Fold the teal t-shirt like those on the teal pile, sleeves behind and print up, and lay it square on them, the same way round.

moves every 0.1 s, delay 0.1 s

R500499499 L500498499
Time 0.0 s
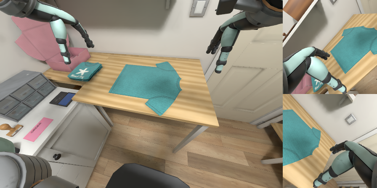C550 R549537309500600500526500597080t513490603i518589604m503590605e607504249 L455530316500600500474500403081t513510603i518411604m503410605e385522280

B502505500
L501499498 B509516500
B516529500
B520538500
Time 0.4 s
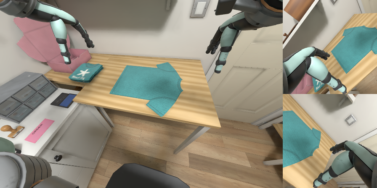C549 R549537310499600500526500597080t513490603i518589604m503590605e605504252 L455530317499600500474500403081t513510603i518411604m503410605e383522282

R493499505 B522541500
B520538500
B514527500
B507512500
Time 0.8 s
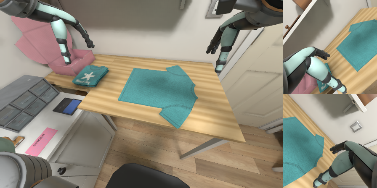C550 R549536309501600499526501597080t513490603i518589604m503590605e610503246 L456531316501600499474499403081t513510603i518411604m503410605e388522278

hold
hold
hold
hold
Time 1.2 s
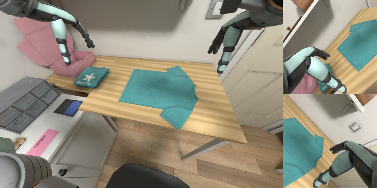C549 R549536309499600500526500597080t513490603i518589604m503590605e606504250 L455530316500600500474500403081t513510603i518411604m503410605e384522281

hold
R498499500
hold
hold
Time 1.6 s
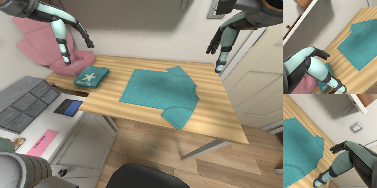C550 R549537309500600500526500597080t513490603i518589604m503590605e607504249 L455530316500600500474500403081t513510603i518411604m503410605e385522280

hold
hold
R498499500500500501500
R495501499499500504500
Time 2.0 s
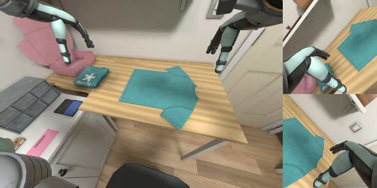C550 R549537309499600500526500597080t513490603i518589604m503590605e607504249 L455530316500600500474500403081t513510603i518411604m503410605e385522280

R492502497499500508500e501502500
R487503495498501512500e502501499
R481504494496502517500e503503500
R475505493495503523500e505506500
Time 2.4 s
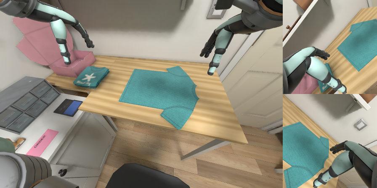C550 R542539308481598496527509596080t513490603i518589604m503590605e608505249 L455530316500600500474500403081t513510603i518411604m503410605e385522280

R470503491493505529500e506508500
R465498488489507534500e506508500
R462492486486509539500e507509499
R461484486482512544500e508508497
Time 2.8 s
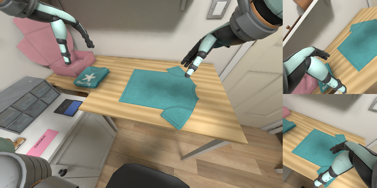C550 R525538303436576487525537589080t513490603i518589604m503590605e610507249 L455530316500600500474500403081t513510603i518411604m503410605e385522280

R463474487476516548500e508510498
R468465491470519551500e508511499
R476457498464521555500e509512498
R488451507458524557500e509513498
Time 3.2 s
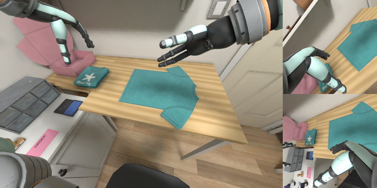C550 R509521300400503494499583556080t513490603i518589604m503590605e614511248 L455530316500600500474500403081t513510603i518411604m503410605e385522280

R502452517452525559500e509514498
R515457526448525560500e509514498
R523470530444523559500
R524487531440519558500
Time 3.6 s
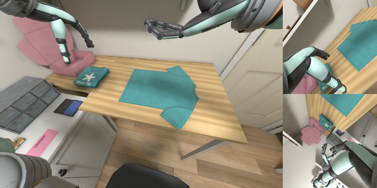C550 R515501313438444555432574499080t513490603i518589604m503590605e617515246 L455530316500600500474500403081t513510603i518411604m503410605e385522280

R525504531438518557500
R526521529438519556500
R527535524440520554500
R527546516443522550500
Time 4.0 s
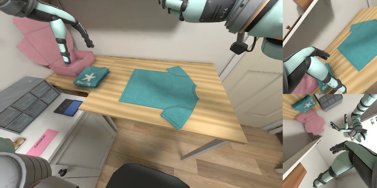C550 R530514329499506600403477500080t513490603i518589604m503590605e617519249 L455530316500600500474500403081t513510603i518411604m503410605e385522280

R525553507446525546500e499508507
R523556498450527541500
R520556489455528536500
R518553482459529530500e500507505
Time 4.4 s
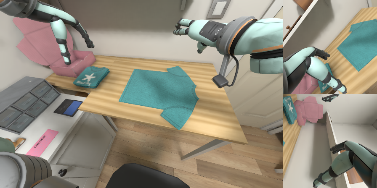C550 R539539327509569572436449557080t513490603i518589604m503590605e617523251 L455530316500600500474500403081t513510603i518411604m503410605e385522280

R516548478463528524500e499506505
R514542474468527518500e499505505
R512535473473525513500e498505505
R511528474477522510500e498505504
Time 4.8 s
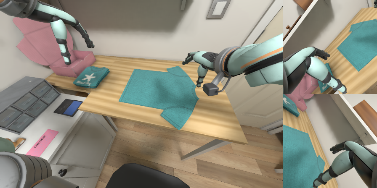C550 R546561314503597524485477596080t513490603i518589604m503590605e617525253 L455530316500600500474500403081t513510603i518411604m503410605e385522280

R509522476481519506500e499504504
R507516479485515504500e498502504
R506511483488511502500e499502503
R504507488492508501500e499503503
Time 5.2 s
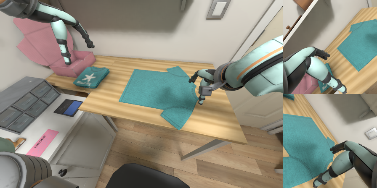C550 R548568306500600504505496600080t513490603i518589604m503590605e617527253 L455530316500600500474500403081t513510603i518411604m503410605e385522280

R502503493496505500500
hold
R500499498499500500500
hold
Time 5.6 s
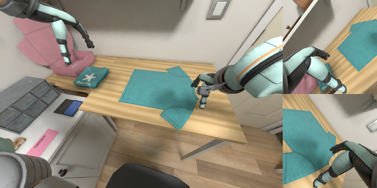C550 R549569304500600500509500600080t513490603i518589604m503590605e617527254 L455531316500600500474500403081t513510603i518411604m503410605e385522280

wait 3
R501498499
R501497498
hold
R500498499
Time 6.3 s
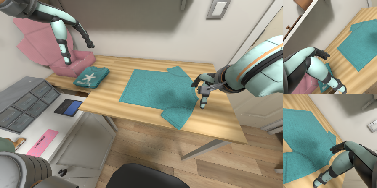C550 R549569304500600500509500600080t513490603i518589604m503590605e617526254 L455530316500600500474500403081t513510603i518411604m503410605e385522280

hold
R500499499
R499500498t500503501i500498501m500499500 L501502500500501500500t500498501i500502501m500501500
R498502497t500507502i500495501m500497500 L503508502500504500500t500492502i500505501m500503500
R497503496t500501500i500499500m500499500 L504513504500506500500t500499500i500501500m500501500
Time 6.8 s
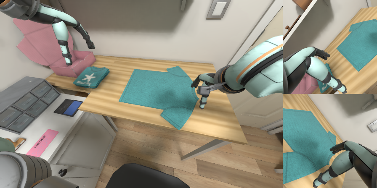C550 R548569304500600500509500600080t513492604i518587605m503589605e617527254 L456532317500600500471500404081t513508604i518413605m503412605e385523280

R496505496500499500500t500510502i500494501m500495500 L504516506500507500500t500499500i500501500m500503500
R495506496t500501500i500498500m500498500 L504519506501508500500t500499500i500502500m500504500
R495506495501499500500t500504501i500496501 L505520506501509500500t500494501i500505501m500502500
R495507495t500511501i500492501m500497500 L506521507500509500500t500497500i500503500m500502500
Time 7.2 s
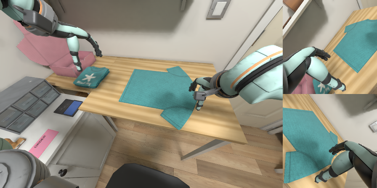C550 R546572303500600500508500600074t513497605i518583606m503586605e616528255 L458541320500600500460500408076t513505605i518417605m504415605e383526278

R496508495t500501499i500498500m500495500 L506523507500509500500t500497500i500502500
R496509495500499501500t500500499i500498499m500495500 L506524507500509499500t500488501i500508501m500506500
R495509495t500498499i500500499m500495500 L506525507500510499500t500498500i500502500m500502500
R495510495500499500500t500502499i500497499m500495500 L506526507500510500500t500497500i500504500m500505500
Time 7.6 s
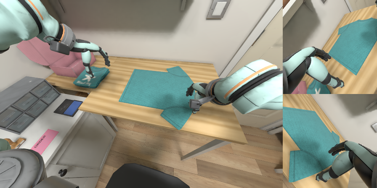C550 R544578301500600500506500600065t513501605i518578605m504579605e615530257 L461554325500600500445500416064t513497605i518422606m504419605e381530278

R495511495t500503500i500496500m500495500 L505527507501509500500t500499499m500505500
R496511496t500504500i500494500m500495500 L505527507501509500500i500503499m500506500
R496511496t500505500m500495500 L505526506500509500500t500497500i500504500m500505500
R496511495500499500500i500495500m500495500 L506526506500508500500t500495500i500505500m500505500
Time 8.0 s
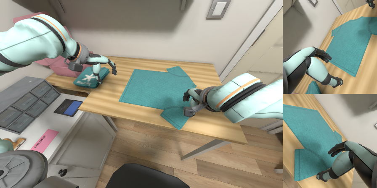C550 R542583299500600500506500600055t513505605i518572605m504574605e614533260 L463566328500600500435500424058t513495604i518426605m504425605e381535280

R497512496t500504500i500495500m500495500 L505527506500508500500i500506500m500505500
R497512496t500504500i500495500m500495500 L505526505500508500500t500496500m500505500
R497512496t500504500i500495500m500495500 L504525504501507500500t500496500i500505500m500505500
R498512497t500504500i500495500m500495500 L504525504501506500500t500496500i500505500m500505500
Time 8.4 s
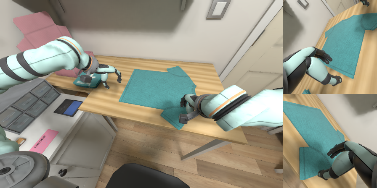C550 R540589298500600500505500600043t513510605i518566605m504567605e613537262 L465580331500600500426500433045t513490605i518433605m504432605e382543283

R498512497t500504500m500495500 L504525503500506500500t500496500i500505500m500505500
R498512497t500504500 L504523503500506500500t500496500i500504500m500505500
R499512497t500504500 L503522503500505500500t500496500
R499511497t500507499i500495499m500498499 L503521502500504500500t500493499i500505499
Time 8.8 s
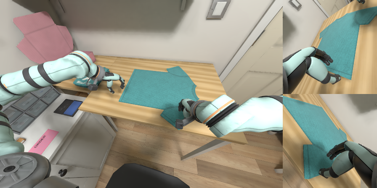C550 R540595297500600500505500600035t513515605i518563605m504563605e612541263 L466591333500600500420500440035t513485605i518437605m504437605e383550285

R499511498t500501500i500499500m499500500 L503519501501504500500t500499500i500501500
R500510498t499500500i500501500m499500500 L502517501501504500500i500499500
R500509498t500499500m500501500 L502515501500503500500t500501500e502518502
R499508498 L502514501500502500500e502515502
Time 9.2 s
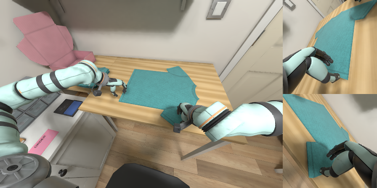C550 R539600297500600500505500600034t513516604i518562605m503563605e612545264 L467599334500600500417500444034t513484604i518438605m504437605e383557286

R500508499 L501512500500502500500e503511502
R500505499 L501508499
R500501498
hold
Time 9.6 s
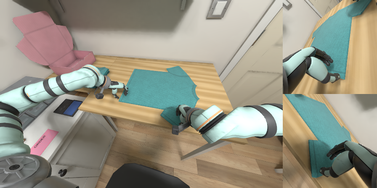C550 R539602297500600500505500600034t513516604i518563605m503563605e612547265 L468602334500600500416500445034t513484604i518437605m504437605e384560286

L500498499
hold
R501500499 L500500499
R501502499 L501501499
R500503499 L501502499
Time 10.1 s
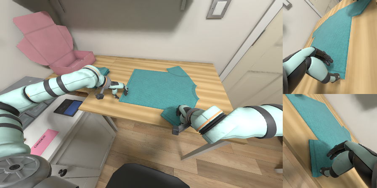C550 R539603297500600500505500600034t513516604i518563605m503563605e612548264 L468603334500600500416500445034t513484604i518437605m504437605e384560286

R500504499 L500503499
R500504499 L500504499
R500503499 L501503499
R500503499 L501503499
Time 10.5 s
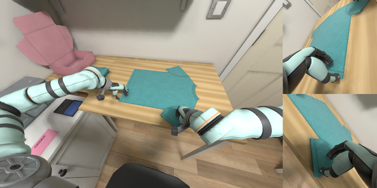C550 R539605297500600500505500600034t513516604i518563605m503563605e612550265 L468605334500600500416500445034t513484604i518437605m504437605e384562286

R501503499 L500503499
R501504499 L500503499
R500504499 L500503499
R500503499 L500503499
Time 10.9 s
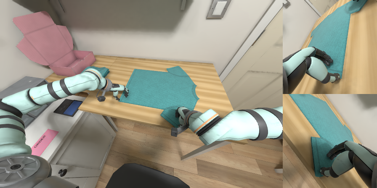C550 R539607297500600500505500600034t513516604i518563605m503563605e612552265 L468607334500600500416500445034t513484604i518437605m504437605e384563286

R500503499 L500503499
R500503498 L501503499
R500499499 L500498499
Rm500500501 L500498499
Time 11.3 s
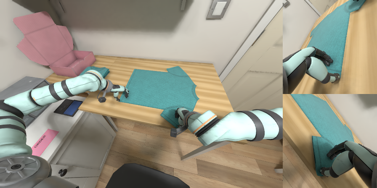C550 R539608297500600500505500600034t513517604i518563605m503563605e612553265 L468608335500600500416500445034t513484604i518437605m504437605e384563286

Rt500499501m500499501
Ri500500501
hold
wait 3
Ri501501500m500501500 L500500499
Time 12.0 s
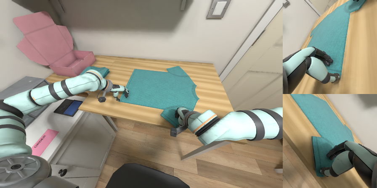C550 R539608297500600500505500600033t513516605i518562606m503562605e612552265 L468608335500600500416500445033t513484604i518438605m504438605e384563286

R500500498 L500501499m499499500
R500501498 Li501500501
Rt500499499
L500501500
Ri500500499 Lt500501501
Li500499500m500500501
R500501499
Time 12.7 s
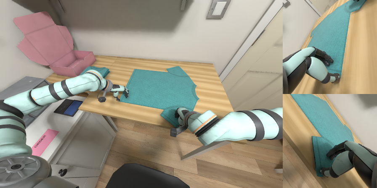C550 R539608298500600501505499600034t513516604i518563605m503563605e612553265 L468608335500600500416500445033t513484605i518438606m503438606e384564286

hold
R500501499t500499501 Lm501499501
Rt500503500i500499500m500499500 Lt499499500i500501500m501501500
Rt501511498i499494499m500496499 L501501499t500498500m501502500
R501501501t502521495i499487498m500493498 L502501500
R501501502t503530489i499481495m500489497 L502501500t500497500i500502500m500501500
R500501501t503526489i500482494m500489497 L502501500t501488497i499507498m500503499
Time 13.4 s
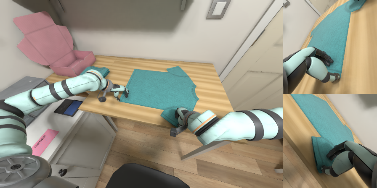C550 R539609298500600500505500600006t514535600i517551603m503556603e612553265 L468608335500600500416500445030t513483605i518440605m504440605e385564287

R500500501t502516493i500486495m500491498 L502502500t502476493i499514496m500507498
R501500501t501510497i500489497m500495500 L502501500t503468487i499520493m500510496
R501500502t500509497 L502500500t503474488i500518494m500510497
R501501502t500507498i499491498m500498501 L503500501t502484492i500513495m500508498
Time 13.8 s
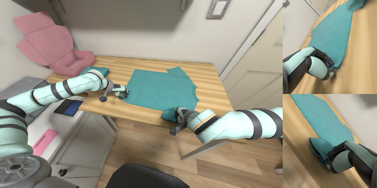C550 R539609299500600500505500600000t515538600i518550603m503549602e612553265 L469609335500600500416500445000t514457597i518453602m504450602e385565287

R501502502m500497500 L503500501t502489494i499513495m500506499
R501501502t500504499i499493498m500498500 L502500501t502490496i498512496m500504500
Rt500509497i499490497m500497500 L502501501t503488495i499513495m500504500
R501502502t500509497i500491497 L503501501t503489495
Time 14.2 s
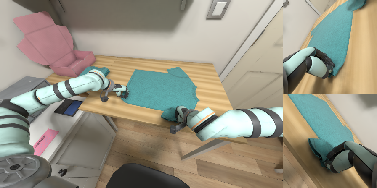C550 R539609300500600501505499600000t514537601i517549604m503547603e612553265 L470609336500600500416500445000t512457598i517455603m504454602e386566288

R501502502t502518491i500485493m501494497 L503502501t504487494i499513495m500505499
R501502502t502519490i499484493m501494497 Lt503489495i498511496
Rt502523487i498482491m501493496 L501501500t504488494i499511495
Rt503524487i498481491m500493497 L501502500t502507505i502498502m500500502
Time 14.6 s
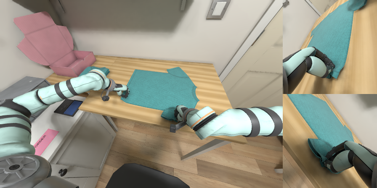C550 R539609301500600501505499600000t513537601i516548604m504546603e611553265 L470609337500600500416500445000t511457599i517457603m503455603e387566289

Li500498502m500501502
Rt504524486i500480490 Lt502505504i500499502m500501502
R501501499t503524486i498479490m500493497 Lt502501503i500501502m500502502
L500502499t502500502i500502501m500503501
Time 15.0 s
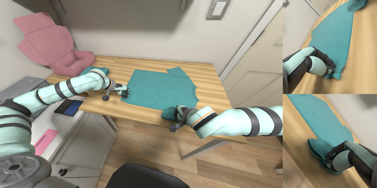C550 R539609301500600501505499600000t514538601i518549604m503544603e611553265 L471609337500600500416500445000t511461603i518458604m503456604e387566289

R501501500i499478490 Lt502498501i500503500m500504501
Rt503525485 L500503499t502497500m500504500
Ri499478489m502494497 L500502499t503483493i498511495m501505497
Rt503526485 Lt505470485i497520490m501509494
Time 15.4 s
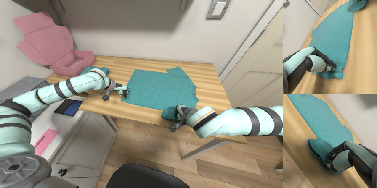C550 R539609301500600501505499600000t514538602i518548605m503543603e611553265 L471608337500600500416500445000t511460604i518457606m503459606e387566289

Rm501493497 Lt507465478i496525486m501512492
Rm500493496
Li497522487
Rt503526484i498478489 Lt507469480
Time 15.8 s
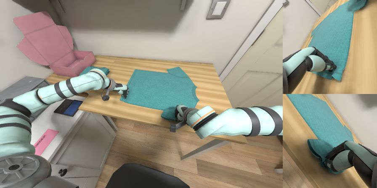C550 R539608301500600501505499600000t515538602i519548605m504543603e611553265 L471608337500600500416500445000t512456603i518460605m504459605e387566289

hold
hold
R500501499
hold
L500502499
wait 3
L500498499t506469481i497521488m500511494
L500496499t504479488i497515492m500508496
L500495499t502500498i499500499m500498499
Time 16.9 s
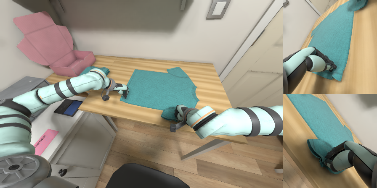C550 R539608301500600501505499600000t515538602i519548605m504543603e611553265 L471608337500600500416500445000t512456603i518460605m504458605e387565289

L500495499t501507501i500498500m500499500
L500496498500501500500t501513502i500492501m500494501
L500497498501503499500t501510502i500496501m500498501
L500497498501504499500t502514502i500491501m500493500
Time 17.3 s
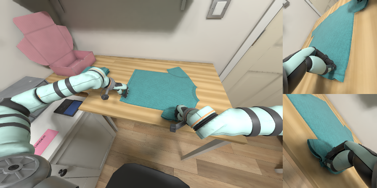C550 R539608301500600501505499600000t515538602i519548605m504543603e611553265 L471607336501600500415501447000t511460602i518457605m503454605e386565288

L500497498500505499500t502509502i500496501m500498500
L500498498501506499500t501509501i499493500m500494500
L500498497501506499500t500503500i499497500m500498500
L499498497501506499500t500508500i500493500m500493500
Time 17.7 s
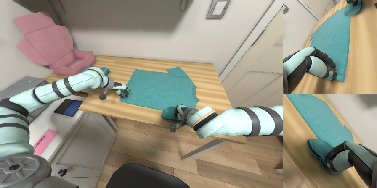C550 R539608301500600501505499600000t515538602i519548605m504543603e611553265 L471606336502600501411502454009t512471604i518450605m503450605e386565288

L499498497500506498500t500502500i500498500m500498500
L500499498500505499500t500506500i500494500m500494500
Lt500510500i500490500m500490500
L501499499500501500500t500510500i500490500
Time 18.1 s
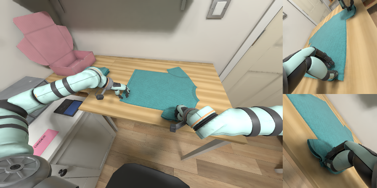C550 R539608301500600501505499600000t515538602i519548605m504543603e612553265 L470606335504600502408504461020t512477604i518444605m503444605e386565287

hold
L500501499
L500502499
L500503499
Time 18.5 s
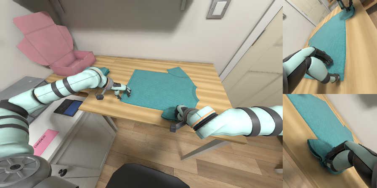C550 R539608301500600501505499600000t515538602i519548605m504543603e611553265 L470607335504600502408504461036t512485604i518436605m503436605e386565287

L500503499
hold
hold
hold
L500501499501500499500
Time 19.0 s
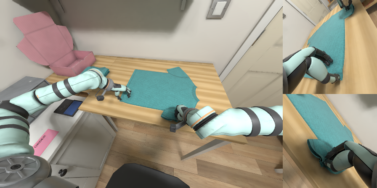C550 R539608301500600501505499600000t515538602i519548605m504543603e611553265 L470608335504600501408504461036t512485604i518436605m503436605e386566287

Lt501501500
L500501499501500498500
L500502500
hold
